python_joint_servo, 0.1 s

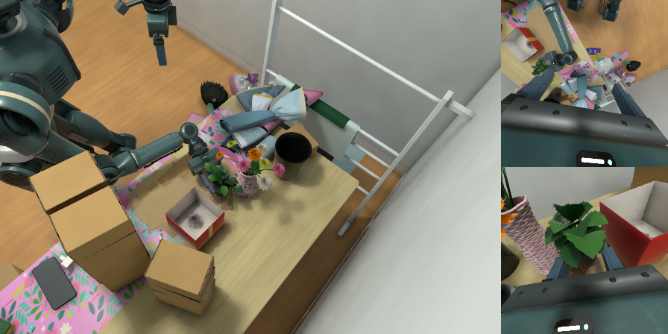R joints 26 0 -33 67 124 90 90, 562 -237 68, 47 -81 -35, -86 -51 1, 54. L joints 129 11 -98 79 -53 97 -112, 416 -4 463, 0 0 -100, 0 100 0, 110. Torso joints 356. Camera 521 -829 1197, 11 50 -86, 99 -9 8
right.servo_j([0.460, -0.004, -0.582, 1.172, 2.171, 1.573, 1.571])
right.gripper.move(0.054)
left.servo_j([2.245, 0.184, -1.704, 1.382, -0.918, 1.694, -1.948])
left.gripper.move(0.110)
torso.move(0.356)

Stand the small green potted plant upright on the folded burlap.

right.servo_j([0.511, -0.042, -0.565, 1.029, 2.166, 1.543, 1.637])
right.gripper.move(0.049)
